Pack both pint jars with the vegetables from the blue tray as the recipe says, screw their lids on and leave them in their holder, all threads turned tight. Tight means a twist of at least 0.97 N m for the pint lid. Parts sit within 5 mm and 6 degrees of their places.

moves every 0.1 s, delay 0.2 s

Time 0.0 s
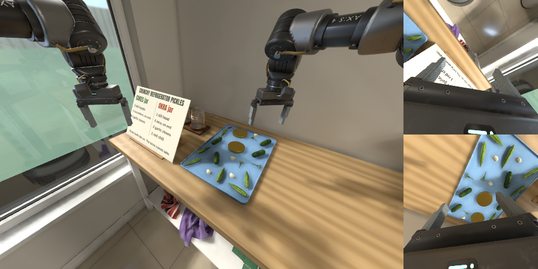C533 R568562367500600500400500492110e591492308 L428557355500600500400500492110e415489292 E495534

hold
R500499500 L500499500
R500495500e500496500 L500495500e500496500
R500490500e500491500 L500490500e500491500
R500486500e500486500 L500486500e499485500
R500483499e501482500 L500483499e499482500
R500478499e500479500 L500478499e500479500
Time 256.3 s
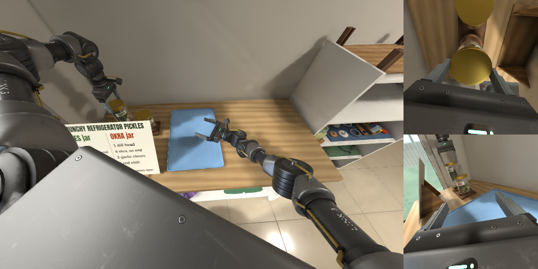C553 R503645375410505543543501590108e575604288 L387627395499600500490500401089e386538337 E526553

L501525499e501518503
L501514499e500511501
Le500503500
hold
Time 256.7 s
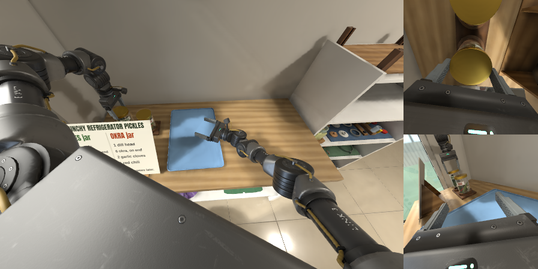C553 R503644375410505543543500590108e576603288 L387640395499600500490500401089e387545338 E526553

hold
hold
hold
L500499500
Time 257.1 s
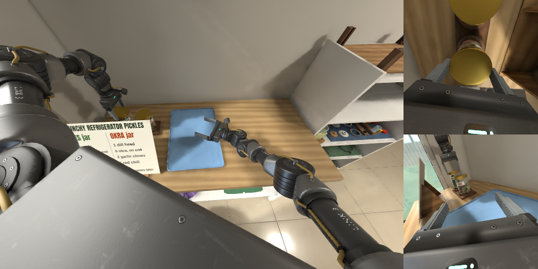C553 R503644375410505543543500590108e576603288 L387640395500600500490500401089e387546339 E526553

L501500500
L501502499500499499500
L501503499
L500503499
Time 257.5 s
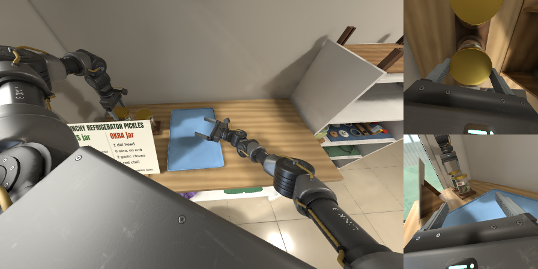C553 R503644375410505543543500590108e577603288 L388640395500600500490500401089e387546338 E526553

L501503499
L501503500
L501503500
L501502499
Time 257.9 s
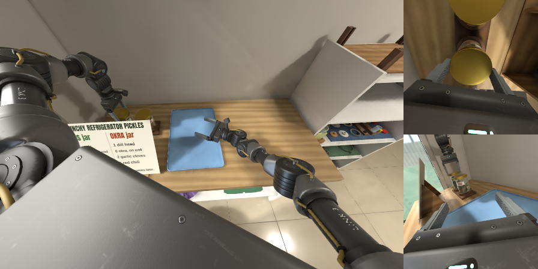C553 R503644375410505543543500590108e577603288 L388643395500600500490500400089e388547339 E526553

L500502499
L500502499
L500503499
L501504499
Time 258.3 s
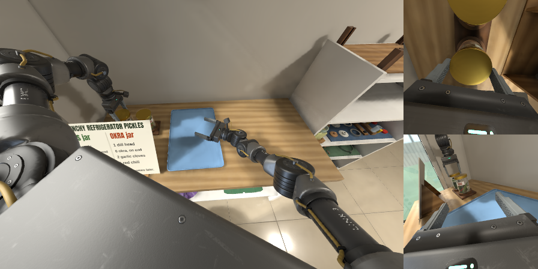C553 R503644375410505543543500590108e576603288 L388644395500600500490500400089e388548339 E526553

hold
L500500499
hold
hold
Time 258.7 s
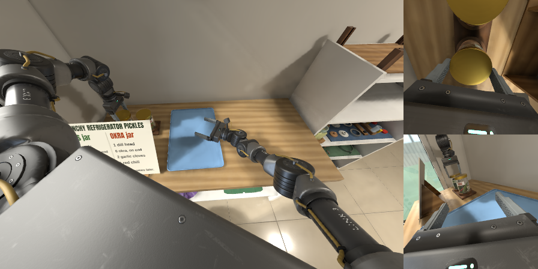C553 R503644375410505543543500590108e576603288 L388646396500600500490500400089e388549340 E526553

L500498500
hold
hold
hold
L501501499500500501520
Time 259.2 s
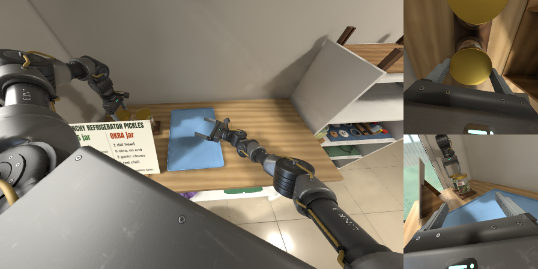C553 R503644375410505543543500590108e576603288 L388646395501600500491500400089e389549340 E526553

L501499499
L500486499500496500500
L501471497500491500500
L505459488500491500500
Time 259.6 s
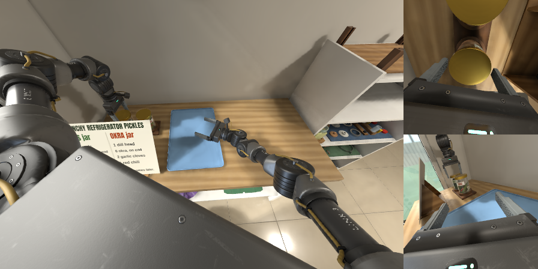C553 R503644375410505543543500590108e576603289 L388645395500600500491500400108e388549340 E526553

L511456477500494500500
L515462469
L517470464
L516479465e481497476
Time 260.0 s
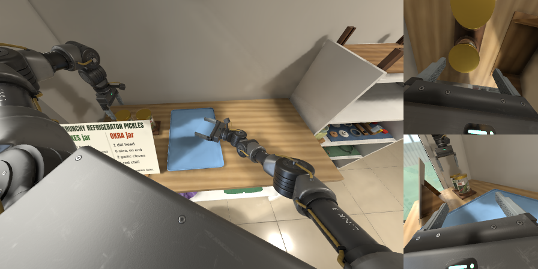C553 R503644375410505543543500590108e576603289 L391628388500600501502501400109e379543331 E526553

Re501500500 L514487471e487492482
L511494479e493492489
hold
L502499497
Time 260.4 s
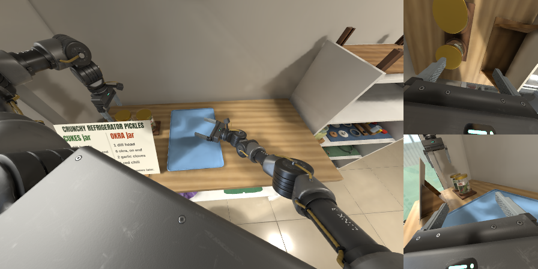C553 R503644375410505543543500590108e576603288 L397622377500600501502501400109e374542324 E526553

hold
hold
hold
hold
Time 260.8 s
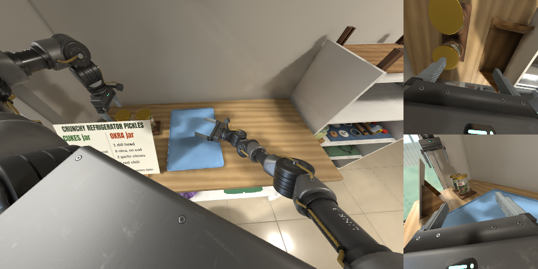C553 R503644375410505543543500590108e576603288 L397621375500600500502500400109e373541322 E526553

hold
hold
hold
hold
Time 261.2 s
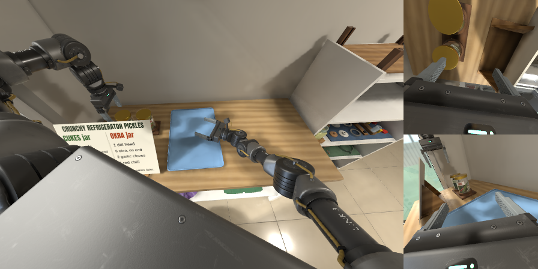C553 R503644375410505543543500590108e576603289 L397621375500600500502500400109e373541322 E526553

hold
hold
hold
hold
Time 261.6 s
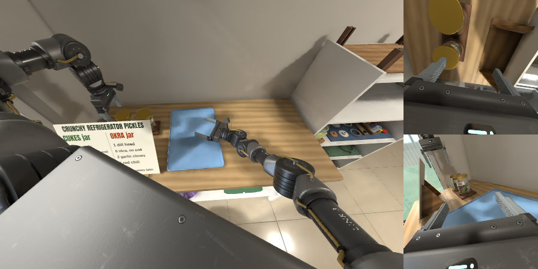C553 R503644375410505543543500590108e576603288 L397621375500600500502500400109e373541322 E526553

done
